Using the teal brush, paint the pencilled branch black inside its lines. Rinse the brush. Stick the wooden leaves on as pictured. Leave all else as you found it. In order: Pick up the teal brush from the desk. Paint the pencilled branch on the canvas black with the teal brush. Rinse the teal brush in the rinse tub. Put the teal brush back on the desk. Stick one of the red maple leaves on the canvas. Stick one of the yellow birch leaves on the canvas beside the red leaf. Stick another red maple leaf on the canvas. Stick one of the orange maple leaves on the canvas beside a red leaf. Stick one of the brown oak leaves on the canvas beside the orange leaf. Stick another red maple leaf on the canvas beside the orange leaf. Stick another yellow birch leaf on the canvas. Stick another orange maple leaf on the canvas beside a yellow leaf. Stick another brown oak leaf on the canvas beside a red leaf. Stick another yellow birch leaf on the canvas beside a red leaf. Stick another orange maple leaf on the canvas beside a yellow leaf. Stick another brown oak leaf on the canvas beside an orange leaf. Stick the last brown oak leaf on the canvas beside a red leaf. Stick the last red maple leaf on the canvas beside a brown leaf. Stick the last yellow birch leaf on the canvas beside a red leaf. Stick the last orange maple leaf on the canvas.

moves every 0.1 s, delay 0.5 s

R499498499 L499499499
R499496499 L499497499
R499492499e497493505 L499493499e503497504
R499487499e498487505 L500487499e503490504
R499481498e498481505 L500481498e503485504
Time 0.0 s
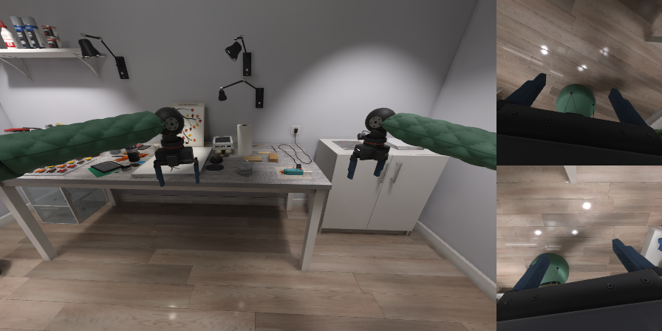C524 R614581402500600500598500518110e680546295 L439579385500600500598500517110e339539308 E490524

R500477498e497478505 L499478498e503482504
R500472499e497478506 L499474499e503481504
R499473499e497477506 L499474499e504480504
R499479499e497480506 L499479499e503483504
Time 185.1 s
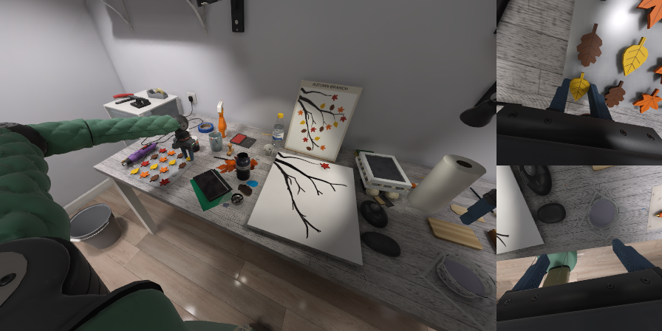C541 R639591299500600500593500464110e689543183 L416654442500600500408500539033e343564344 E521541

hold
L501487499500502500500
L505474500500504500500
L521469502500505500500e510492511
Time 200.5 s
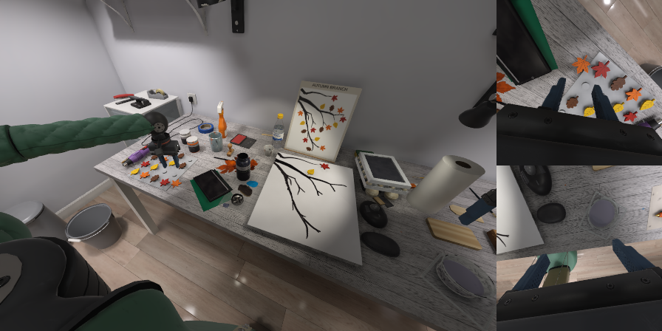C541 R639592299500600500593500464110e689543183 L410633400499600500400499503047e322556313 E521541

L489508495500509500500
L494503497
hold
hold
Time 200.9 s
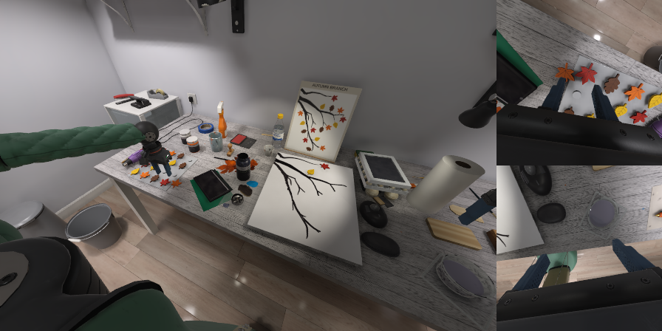C541 R639592299500600500593500464110e689543183 L401641396500600500404500528047e319556306 E521541

L501498499
L501499499
L501506499
L501512498
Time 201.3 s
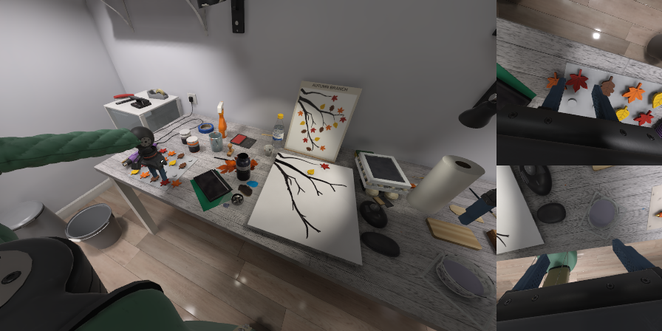C541 R639592299500600500593500464110e689543183 L396645395500600500408500539047e317555302 E521541

L501515498
L500514499501501500500
L500512499
L500510498
hold
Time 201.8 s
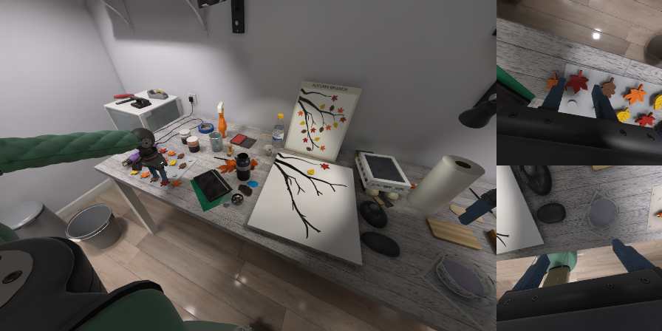C541 R639592299500600500593500464110e689543183 L396647395500600500408500539047e318555303 E521541

L500500499
L500498500500500500460
L501499499500500500460
L501499499500500500460
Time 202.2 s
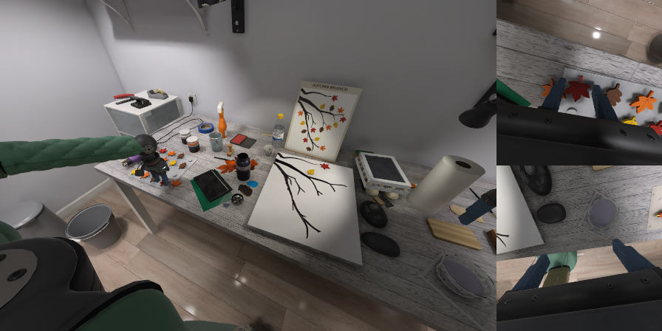C541 R639592299500600500593500464110e689543183 L396654395500600500408500540047e318556304 E521541

L500499499500500500461
hold
hold
hold
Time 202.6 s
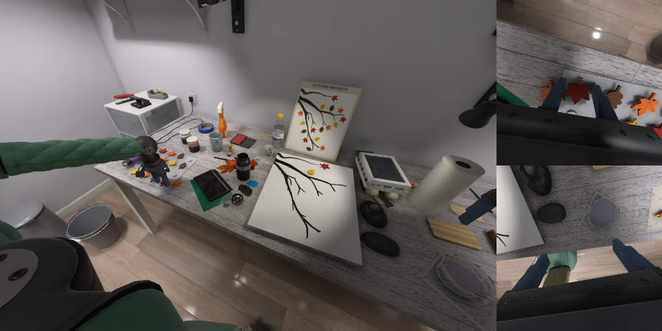C541 R639592299500600500593500464110e689543183 L396655395500600500408500540045e318556305 E521541

hold
L501487499500497500500
L505476498500493500500
L516476494500488500500
L527481491500484501500
L534486490500482501500
L536489490500481500500
